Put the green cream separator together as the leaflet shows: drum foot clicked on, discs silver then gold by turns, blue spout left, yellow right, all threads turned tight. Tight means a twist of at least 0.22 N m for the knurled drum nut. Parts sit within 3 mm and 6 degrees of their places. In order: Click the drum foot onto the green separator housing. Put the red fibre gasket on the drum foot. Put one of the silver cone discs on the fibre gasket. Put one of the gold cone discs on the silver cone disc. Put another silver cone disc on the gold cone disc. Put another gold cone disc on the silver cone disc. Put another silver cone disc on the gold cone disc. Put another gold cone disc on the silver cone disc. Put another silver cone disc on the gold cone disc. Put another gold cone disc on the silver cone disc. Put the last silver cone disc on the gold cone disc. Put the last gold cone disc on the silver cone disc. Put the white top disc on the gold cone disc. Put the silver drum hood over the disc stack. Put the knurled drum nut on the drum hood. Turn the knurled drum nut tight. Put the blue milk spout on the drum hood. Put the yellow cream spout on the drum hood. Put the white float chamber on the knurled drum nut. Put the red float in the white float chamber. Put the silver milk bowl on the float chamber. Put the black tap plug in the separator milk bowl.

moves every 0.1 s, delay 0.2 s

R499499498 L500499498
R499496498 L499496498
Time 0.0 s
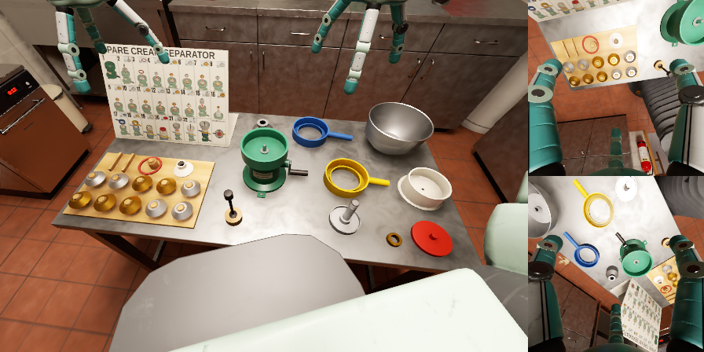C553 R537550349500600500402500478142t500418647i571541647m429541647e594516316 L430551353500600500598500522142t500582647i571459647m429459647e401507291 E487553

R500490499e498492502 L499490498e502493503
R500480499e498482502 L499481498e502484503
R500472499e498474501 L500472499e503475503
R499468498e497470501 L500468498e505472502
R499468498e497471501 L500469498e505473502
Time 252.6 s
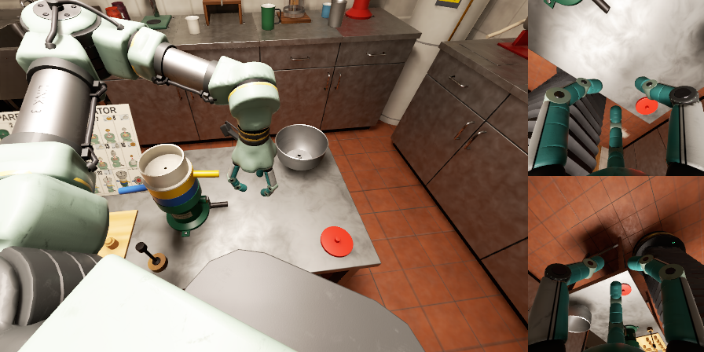C551 R636588297500600500422500437037t500473647i523513646m477513646e635535226 L497612331499600500528500596041t500533647i523487647m477487647e431536345 E524550

L556542487500505499500t500493497i487507495m513508495
L556542487500505499500t500497500i499500500m501500500
L556542487501505499500t500491498i492505497m508504497
L556540486501505499500t500501501i505498502m495497502
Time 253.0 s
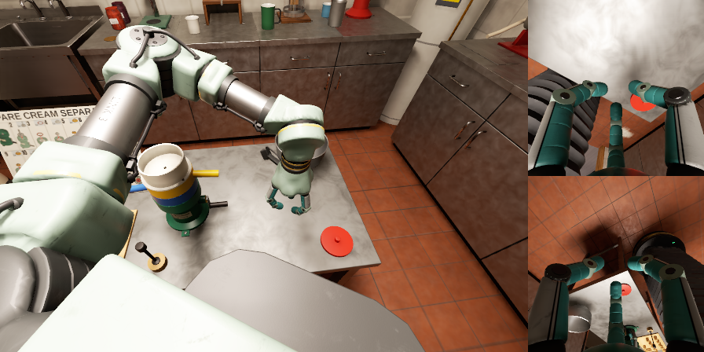C551 R636588297500600500422500437037t500473647i523513646m477513646e635535226 L520630326499600499535501594025t500524645i516490645m484491645e455547347 E524550

L556539486501505499500t500499500i499501500m501500500
L555536487500505499500t500501502i505497502m495497502
L552533488500505499500
L542525490500504499500
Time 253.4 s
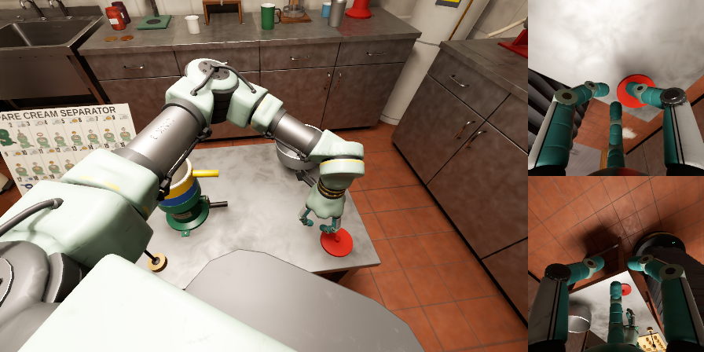C551 R636588297500600500422500437037t500473647i523513646m477513646e634535226 L538642321499600500540501592025t500523646i517490645m483490645e476559343 E524550

L530517492501503499500
L516508496
hold
hold
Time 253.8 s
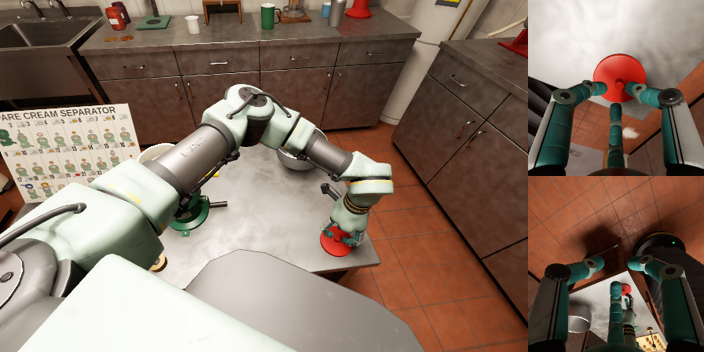C551 R636588297500600500422500437037t500473647i523513646m477513646e634535226 L551650318499600500544501590029t500523647i520489646m481489646e488565337 E524550

hold
hold
hold
hold
hold
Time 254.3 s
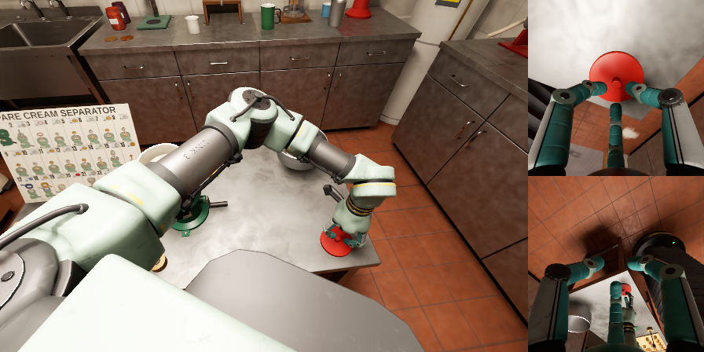C551 R636588297500600500422500437037t500473647i523513646m477513646e634535226 L552650318500600500544500590029t500523647i520489646m481489646e489566337 E524550

L498498500
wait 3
L499508500
L498516500
L498520500
L499516500
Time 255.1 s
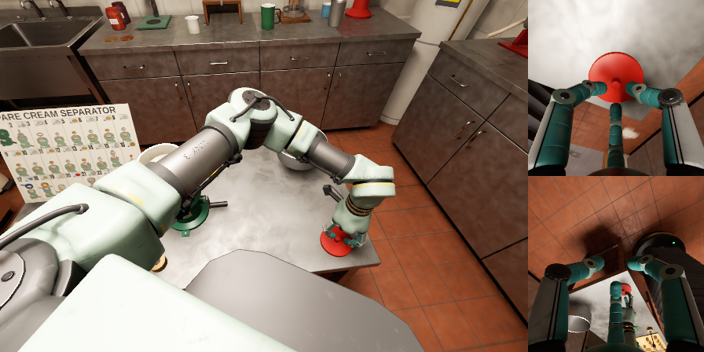C551 R636588297500600500422500437037t500473647i523513646m477513646e634535226 L551654319500600500544500590029t500523647i520489646m481489646e489567337 E524550

L499510500
hold
hold
hold
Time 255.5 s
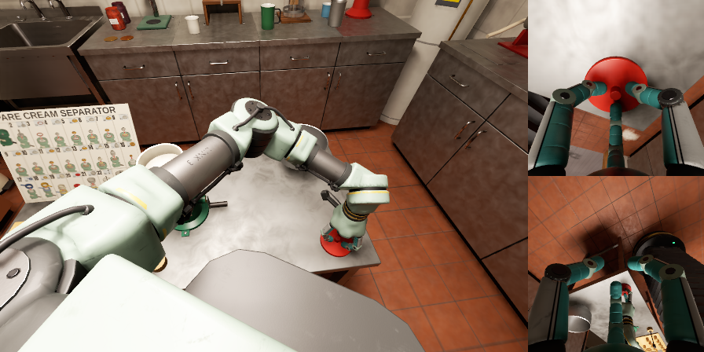C551 R636588297500600500422500437037t500473647i523513646m477513646e634535226 L551658319500600500544500590029t500523647i520489646m481489646e489571336 E524550

Lt500496500i497502501m503502501
Lt500495500
Lt500495500i496502500m504503500
Lt500495500i494503500m505503500
Lt500495500m505503500
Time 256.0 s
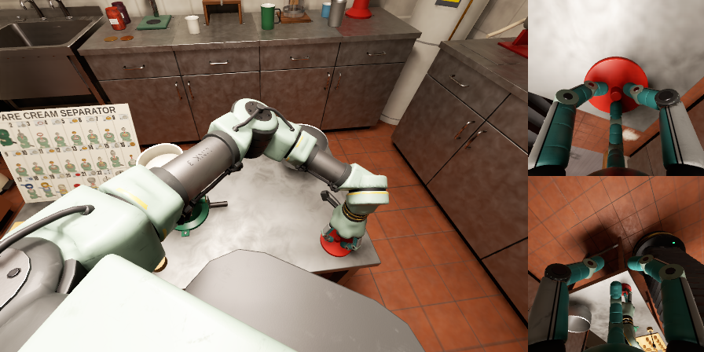C551 R636588297500600500422500437037t500473647i523513646m477513646e634535226 L551658319500600500544500590022t500518647i517490647m483490647e489571336 E524550

Lt500495500i495503500m505503500
Lt500495500i495503500m505503500
Lt500494497i492505495m508504495
Lt500489494i484509490m515509490
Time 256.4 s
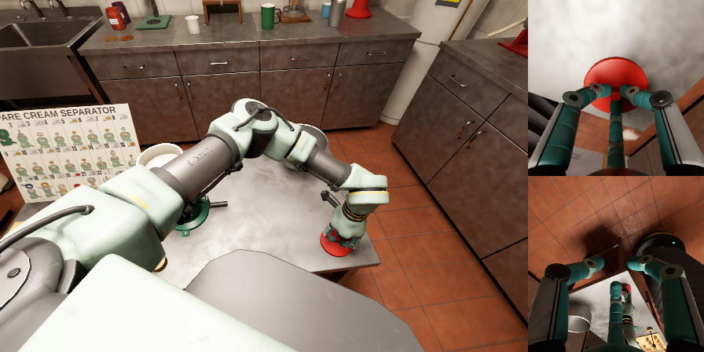C551 R636588297500600500422500437037t500473647i523513646m477513646e634535226 L551658319500600500544500590012t500514647i513493648m488493648e489571336 E524550

Lt500486491i481511486m518510487
Lm518510488
Lt500486492i481511487m519510488
hold
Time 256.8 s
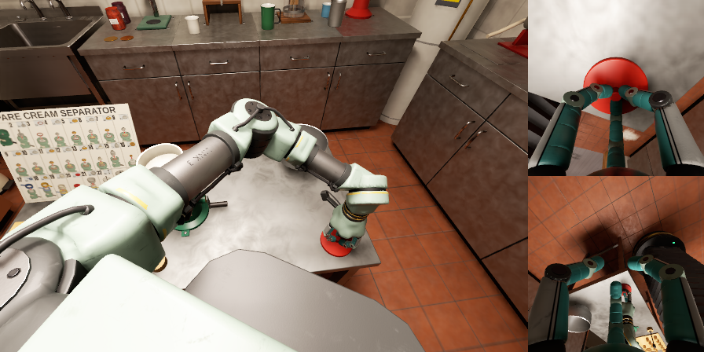C551 R636588297500600500422500437037t500473647i523513646m477513646e634535226 L551658319500600500544500590009t500513646i511493646m489494646e489571336 E524550

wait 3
L498497499
L497490499
L493480501
L482467503
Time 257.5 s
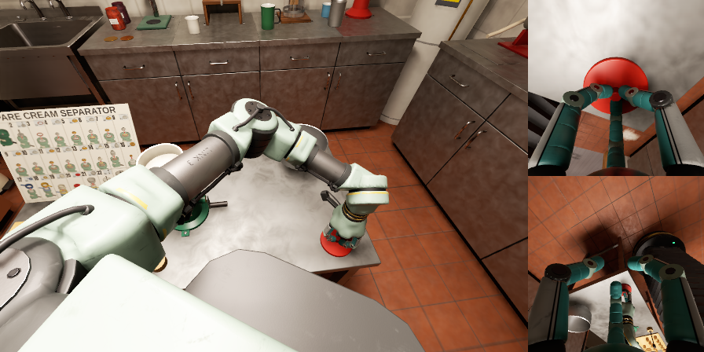C551 R636588297500600500422500437037t500473647i523513646m477513646e634535226 L551656319500600500544500590009t500513646i511493646m489494646e489570336 E524550

L470458506
L458453509
L451452510
L447452511
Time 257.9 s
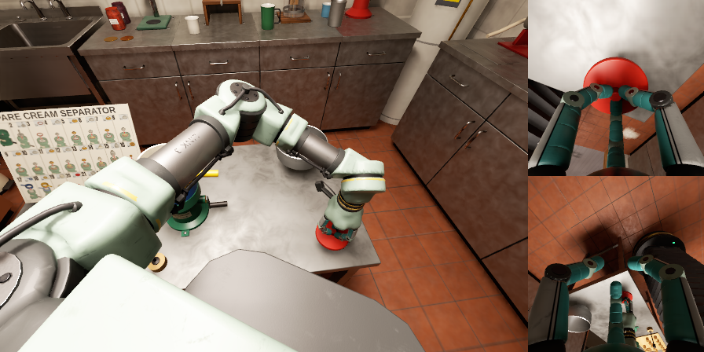C551 R636588297500600500422500437037t500473647i523513646m477513646e634535226 L540642322500600501544499590009t500513646i511493646m489494646e480560342 E524550

L446453511e447461511
L444454512
L443456511
L442457512
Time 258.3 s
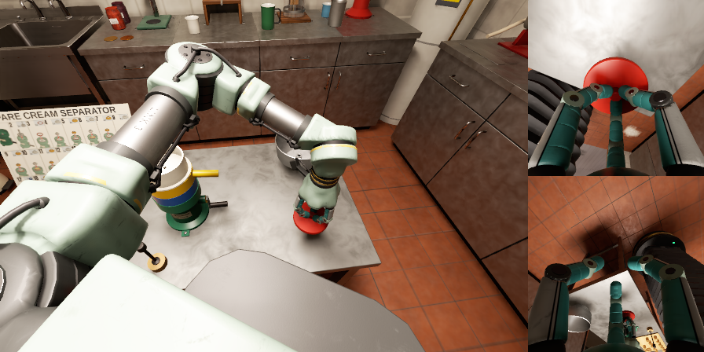C551 R636588297500600500422500437037t500473647i523513646m477513646e635535226 L524627325500600501544499590009t500513646i511493646m489494646e460546347 E524550

L442458512
L441459512
L441461512
L440462512
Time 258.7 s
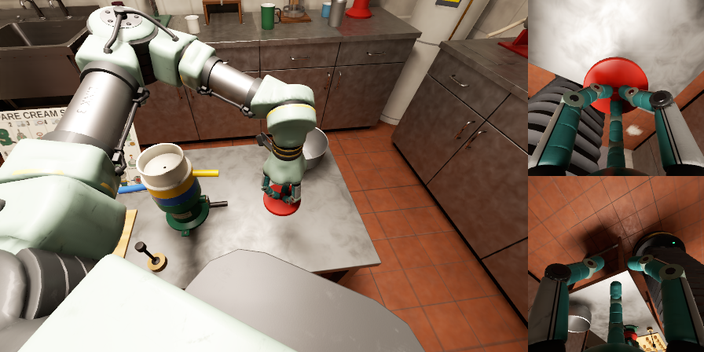C551 R636587297500600500422500437037t500473647i523513646m477513646e635535226 L503612330500600500544499590009t500513646i511493646m489494646e436535345 E524550

L439464513
L438465513
L437467513
L436469513e441494464
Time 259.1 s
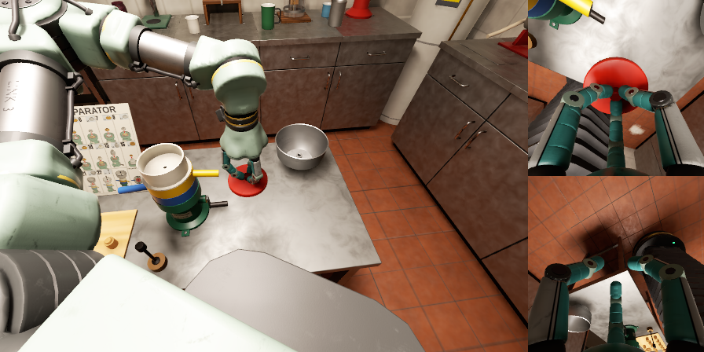C551 R636587297500600500422500437037t500473647i523513646m477513646e635535226 L482599335501600500544499590009t500513646i511493646m489494646e412529337 E524550

L435472514
L434476514
L433482515
L434492514
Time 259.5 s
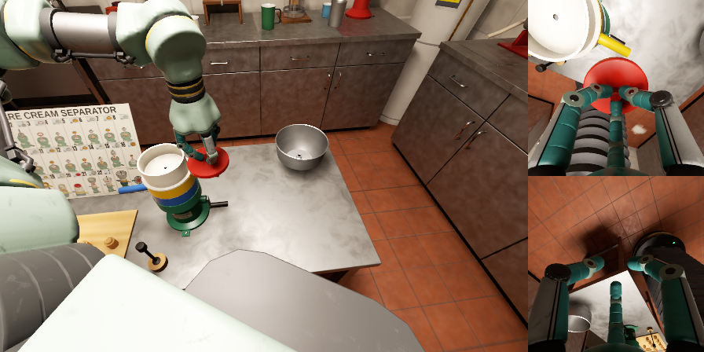C551 R636588297500600500422500437037t500473647i523513646m477513646e635535226 L459589341501600500544500590009t500513646i511493646m489494646e390530323 E524550

L439502513
L453511510
L468514507
L484510504
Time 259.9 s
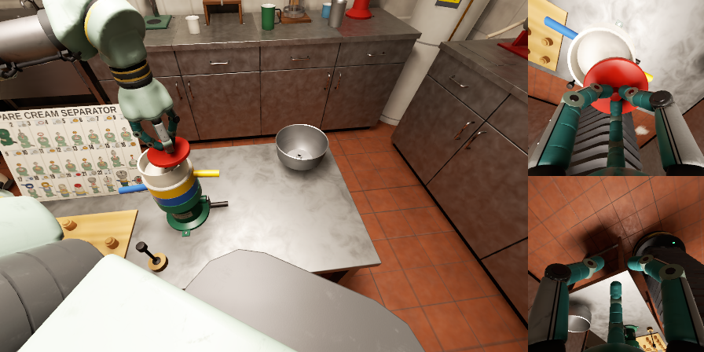C551 R636588297500600500422500437037t500473647i523513646m477513646e635535227 L438589346501600500544500590009t500513646i511493646m489494646e376539311 E524550

L493504501
hold
hold
hold
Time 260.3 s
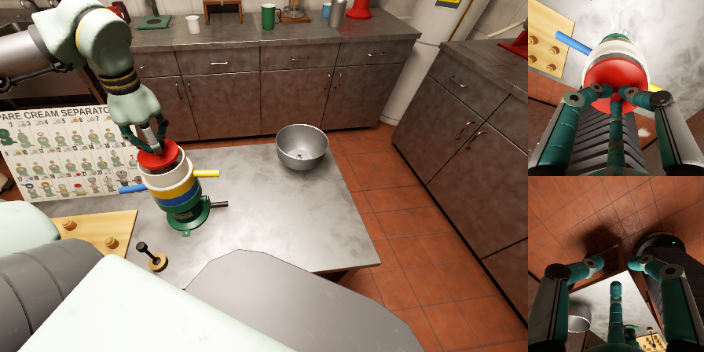C551 R636588297500600500422500437037t500473647i523513646m477513646e635535227 L433592347500600500544500590009t500513646i511493646m489494646e374542309 E524550

hold
hold
hold
L501499499
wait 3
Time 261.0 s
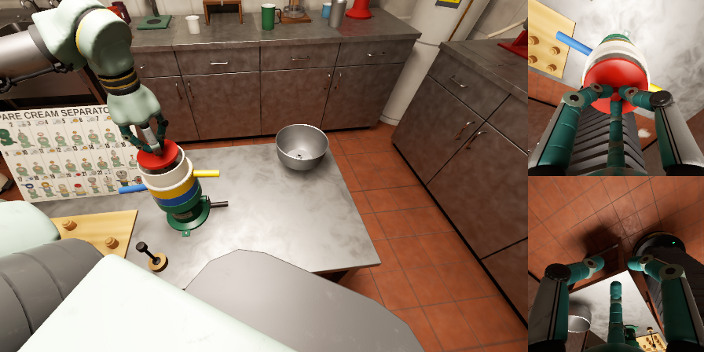C551 R636588297500600500422500437037t500473647i523513646m477513646e635535227 L434592347500600500544500590009t500513646i511493646m489494646e374542310 E524550

L500502498
L500507498
L500514498
L500518498
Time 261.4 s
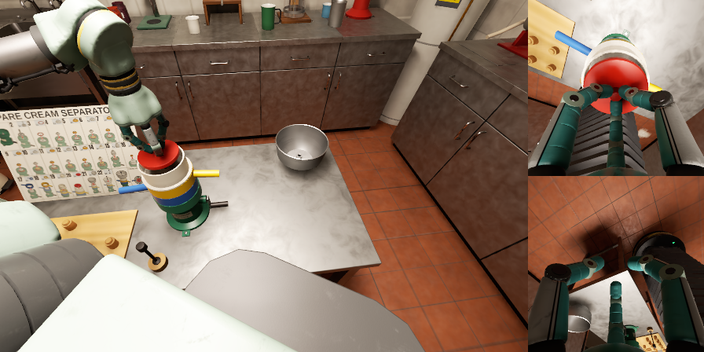C551 R636588297500600500422500437037t500473647i523513646m477513646e635535227 L434593347500600500544500590009t500513646i511493646m489494646e374542310 E524550

L500518498
L500515499
L500511499
L500508499
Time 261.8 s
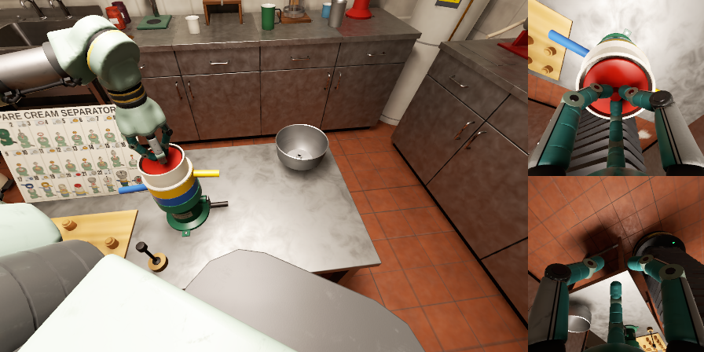C551 R636588297500600500422500437037t500473647i523513646m477513646e635535227 L434600347500600500544500590009t500513646i511493646m489494646e374544309 E524550

hold
hold
hold
L499498499500499500500t500489494i485509491m514507491
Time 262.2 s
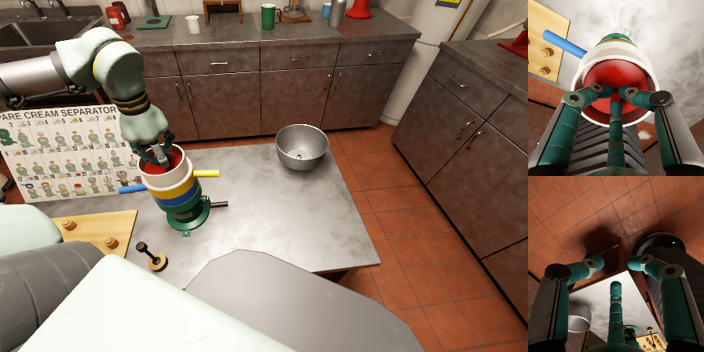C551 R636588297500600500422500437037t500473647i523513646m477513646e635535227 L434602347500600500544500590009t500513646i511493646m489494646e374545310 E524550

L499498499500498500500t500496498i495503497m505503497
L499498499500497500500t500501500i501500500m499500500
L500497499500496500500t500502500i502499500m498499500
L500491499t500503500i502499500m498499500
L500484499t500504500i503498500m497498500
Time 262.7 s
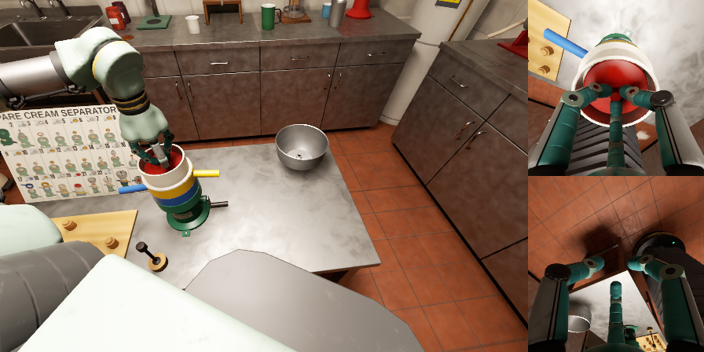C551 R636588297500600500422500437037t500473647i523513646m477513646e635535227 L434602347500600500541500591013t500515646i513492647m487493646e374545309 E524550

L500474499t500511500i509494500m490494500
L500469498
L500472498500503500500
L500480498500505500500
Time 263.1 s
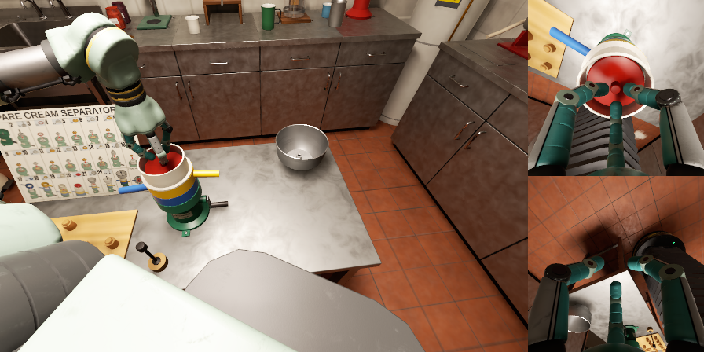C551 R636588297500600500422500437037t500473647i523513646m477513646e635535227 L434594347500600500540500592031t500524646i520488647m480489646e374543310 E524550

L499490499
L499495499500502500500i501500500
hold
hold
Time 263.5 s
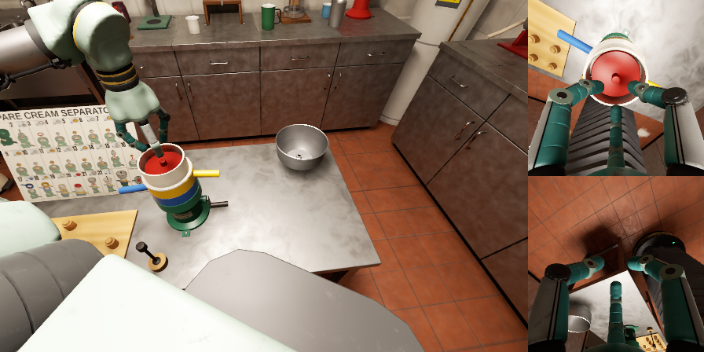C551 R636588297500600500422500437037t500473647i523513646m477513646e635535227 L434589347500600500544500590037t500526646i523486647m477487646e375542310 E524550

L500499499
hold
B500500506
B501500516
B502501528
B503501539
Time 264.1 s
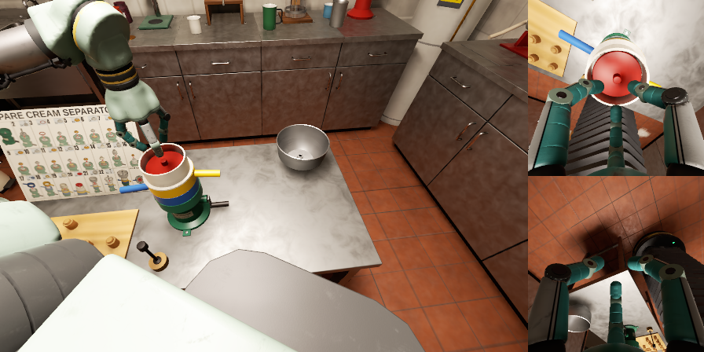C551 R636588297500600500422500437037t500473647i523513646m477513646e635535227 L434589347500600500544500590037t500526646i523487647m477487646e374541310 E524550

B503501550
B504501559
B504502566
B504502572
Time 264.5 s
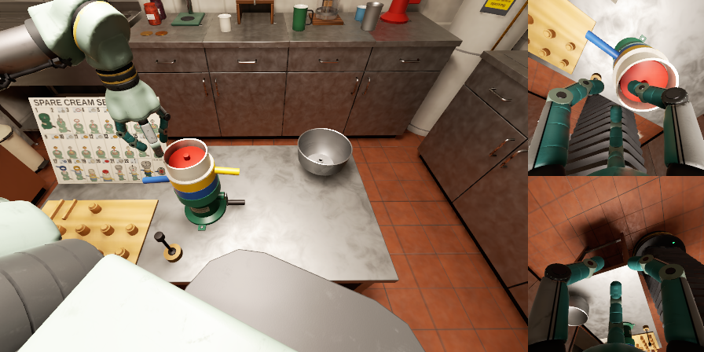C551 R636588297500600500422500437037t500473647i523513646m477513646e635535227 L434589347500600500544500590037t500526646i523487647m477487646e375541310 E524550

B504502577
B505502580
B505502581
B505502581
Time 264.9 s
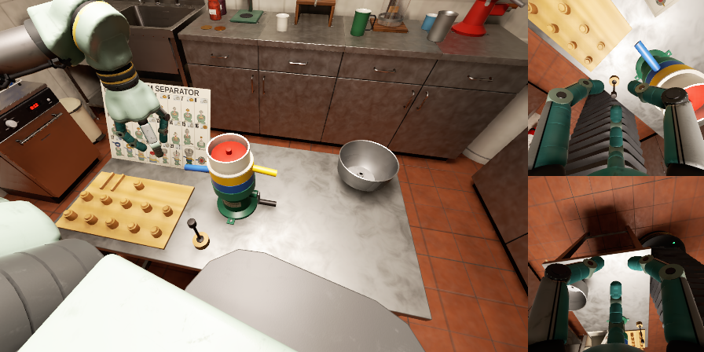C551 R636588297500600500422500437037t500473647i523513646m477513646e635535227 L434589347500600500544500590037t500526646i523487647m477487646e375542310 E524550

B505502578
B505502573
B504502567
B503501560
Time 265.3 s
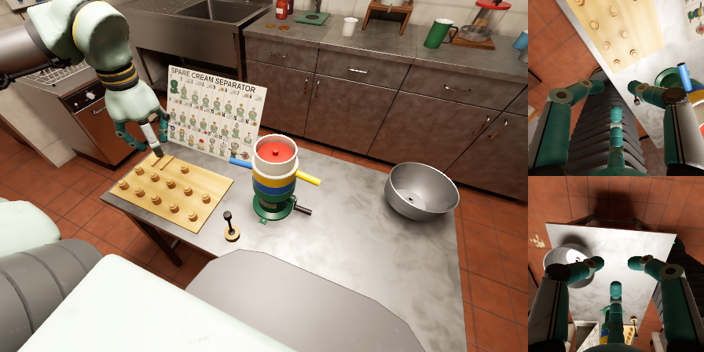C551 R636588297500600500422500437037t500473647i523513646m477513646e635535226 L434589347500600500544500590037t500526646i523487647m477487646e375542310 E524550

B503501551
B503501540
B502501529
B501500518
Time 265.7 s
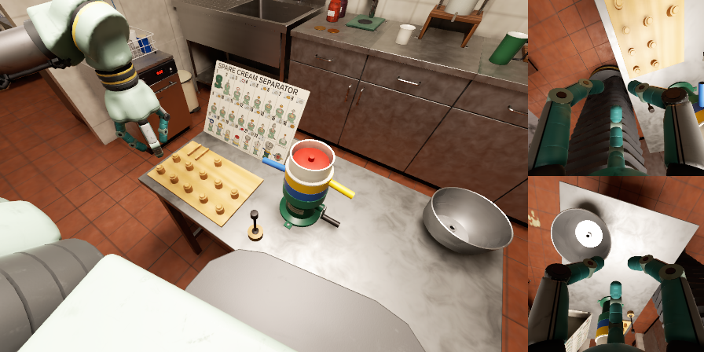C551 R636588297500600500422500437037t500473647i523513646m477513646e635535227 L434589347500600500544500590037t500526646i523487647m477487646e375542310 E524550

hold
hold
hold
hold
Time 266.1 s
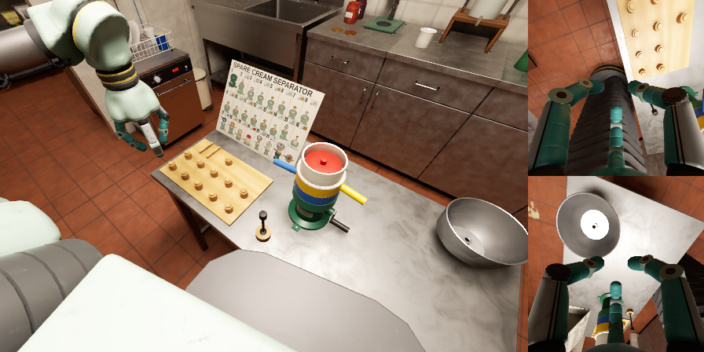C551 R636588297500600500422500437037t500473647i523513646m477513646e635535226 L434589347500600500544500590037t500526646i523487647m477487646e375542310 E524550

hold
hold
E487500
E461500
E428500
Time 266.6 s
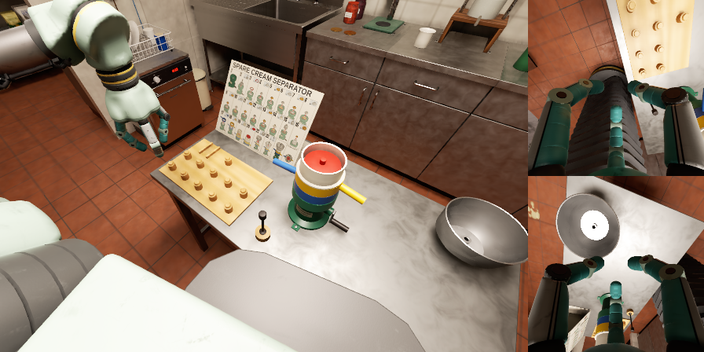C551 R636588297500600500422500437037t500473647i523513646m477513646e635535227 L434589347500600500544500590037t500526646i523487647m477487646e375541310 E524550

E405500
E401500
E419500
hold
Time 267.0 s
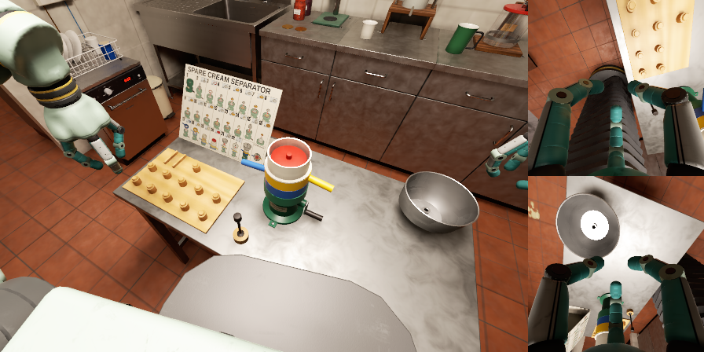C551 R606588341500600500448500415037t500473647i523513646m477513646e628535274 L398589319500600500511500599037t500526646i523487647m477487646e355541264 E504550

hold
hold
hold
hold
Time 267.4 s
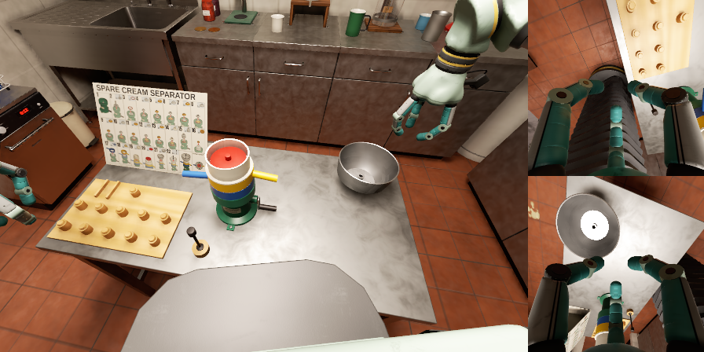C551 R586588358500600500463500407037t500473647i523513646m477513646e619535295 L385589302500600500494500600037t500526646i523487647m477487646e351541240 E494550

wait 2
R500506504
R500515510500499500500
R499528519
R498537525500498500500
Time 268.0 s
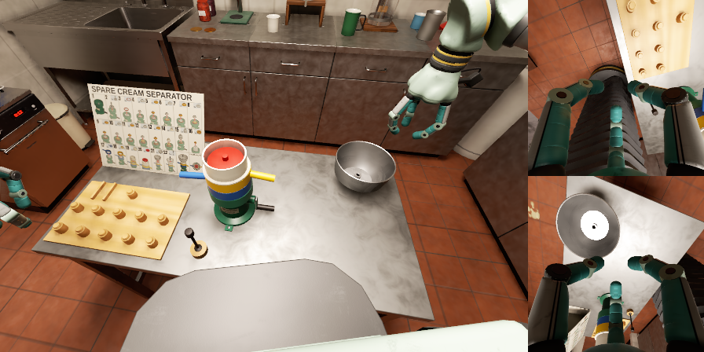C551 R585589359500600500463500407037t500473647i523513646m477513646e618536297 L385589301500600500494500600037t500526646i523487647m477487646e351541240 E494550

R498546530500498500500
R498551531500498500500
R498555530501498500500
R498556527501498500500
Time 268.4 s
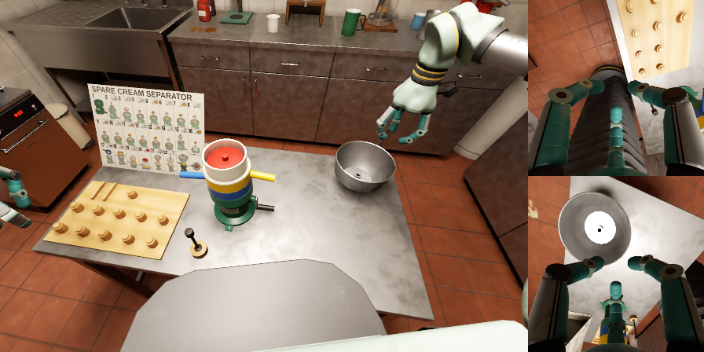C551 R585603368500600499465499406037t500473647i523513646m477513646e612544305 L385589301500600500494500600037t500526646i523487647m477487646e351541240 E494550

R499555521501498500500
R499550515
R500541507
R500529502
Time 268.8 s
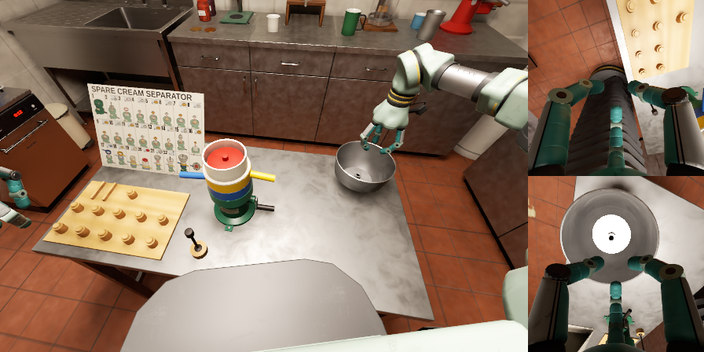C551 R584624378500600499468499405037t500473647i523513646m477513646e605555312 L385589301500600500494500600037t500526646i523487647m477487646e351542239 E494550

R501515499
R500505499
hold
R500499499
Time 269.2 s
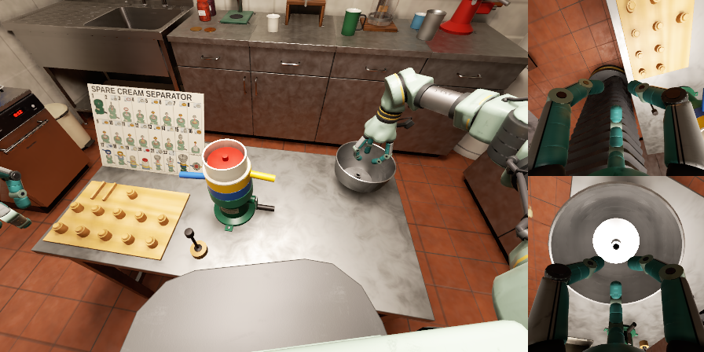C551 R584634379500600500468500405037t500473647i523513646m477513646e603559313 L385589301500600500494500600037t500526646i523487647m477487646e351542239 E494550

hold
R501500499
R501507499
R501515498
R500525498
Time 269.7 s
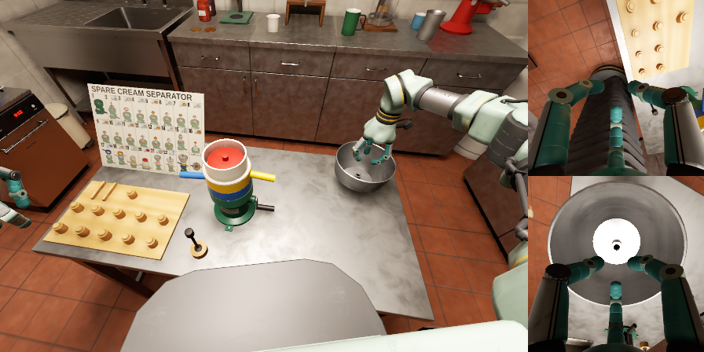C551 R584635380500600500468500405037t500473647i523513646m477513646e603560313 L385589301500600500494500600037t500526646i523487647m477487646e351542240 E494550

R501531499
R501536499
R500535499
R500531498
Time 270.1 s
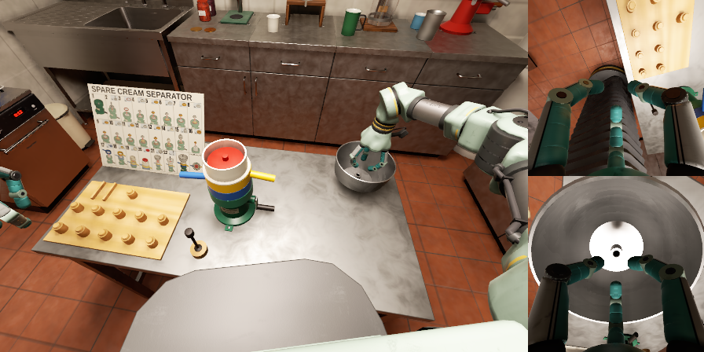C551 R584646380500600500468500405037t500473647i523513646m477513646e601566314 L385589301500600500494500600037t500526646i523487647m477487646e351542240 E494550

R500524499
R501518499
R501513499
hold
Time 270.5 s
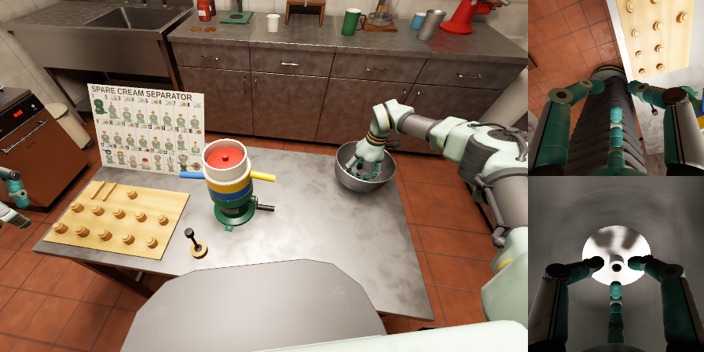C551 R584656379500600500468500405037t500473647i523513646m477513646e598572314 L385589301500600500494500600037t500526646i523487647m477487646e351542239 E494550

R500502498
hold
hold
hold
Rt500509499i493496500m506496500
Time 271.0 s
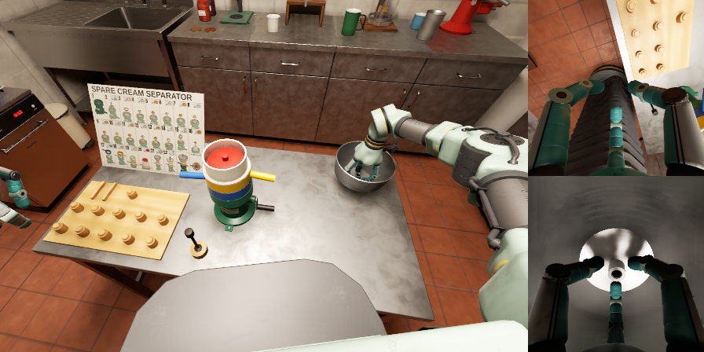C551 R584658379500600500468500405037t500473647i523513646m477513646e598574314 L385589301500600500494500600037t500526646i523487647m477487646e351542239 E494550

Rt500513499i490494500m510495500
Rt500512500i490494500m510495500
Rt500502499i496497498m504498498
Rt500510494i485491491m513492492
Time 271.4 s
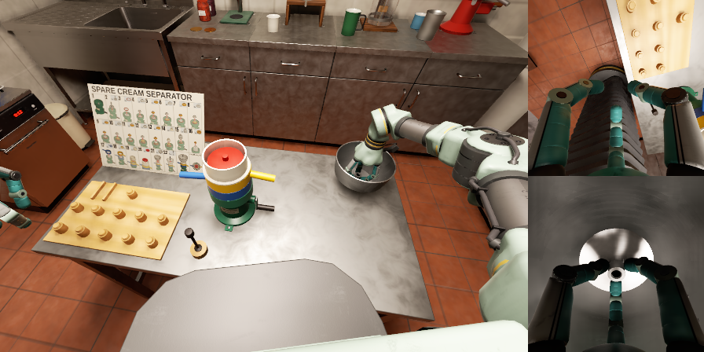C551 R585658379500600500468500405020t500483647i516510647m484509647e598574314 L385589301500600500494500600037t500526646i523487647m477487646e351542239 E494550

Rt500519488i475485482m523486483
Rt500523487i472484479m527485481
Rt500518490i477486484m521488486
hold
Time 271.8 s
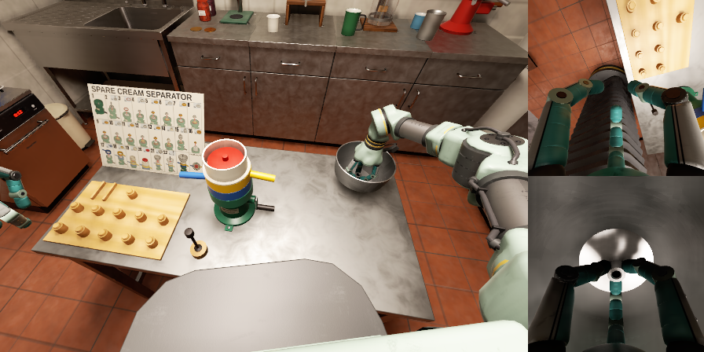C551 R584658379500600500468500405017t500484645i515509646m486508645e598574314 L385589301500600500494500600037t500526646i523487647m477487646e351542239 E494550

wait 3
R500493499
R499484499
R496471498
R490459496
R482450493t500520488i474484481m524487484
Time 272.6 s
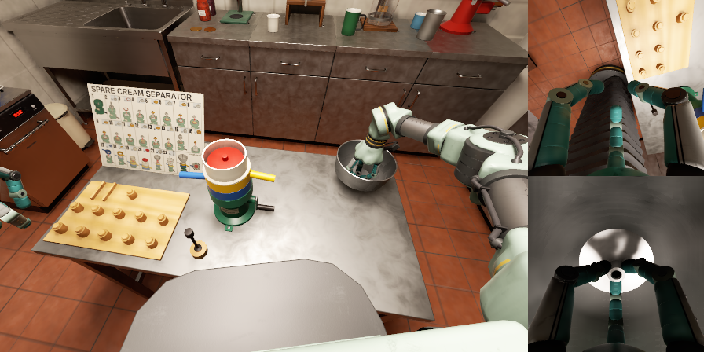C551 R584654379500600500468500405017t500484645i515509646m485508645e599571314 L385589301500600500494500600037t500526646i523487647m477487646e351542239 E494550

R474448491t500523486i471482478m527485481
R468449489t500525484i469480474m530484477
R465452489
R462454488
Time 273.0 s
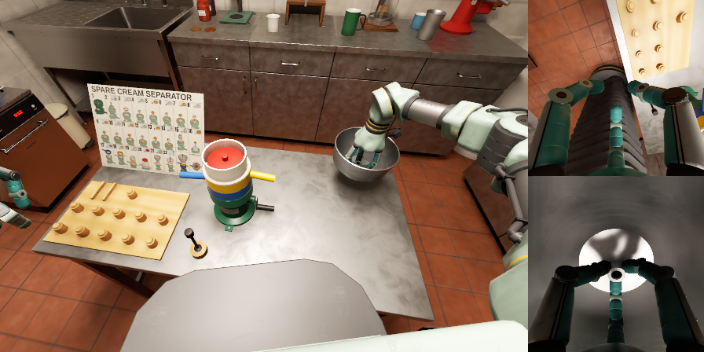C551 R576637377500600500468500405017t500485645i515509646m486508645e603561313 L385589301500600500494500600037t500526646i523487647m477487646e351542239 E494550

R460456488i468481474
R458458487
R457459487
R457461487
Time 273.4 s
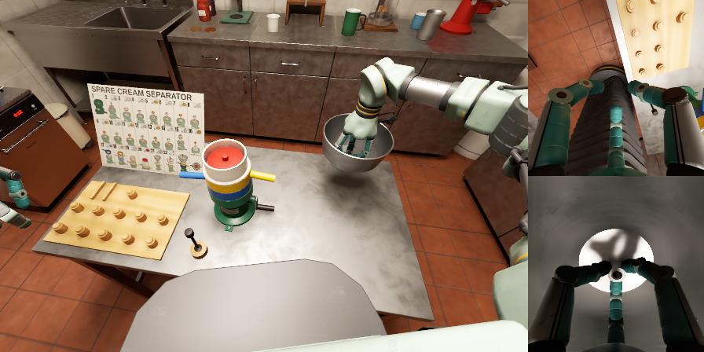C551 R559620373500600500468500405017t500485645i515508646m486508645e601552315 L385589301500600500494500600037t500526646i523487647m477487646e351542239 E494550

R455462487
R455464486
R453465485
R452467485
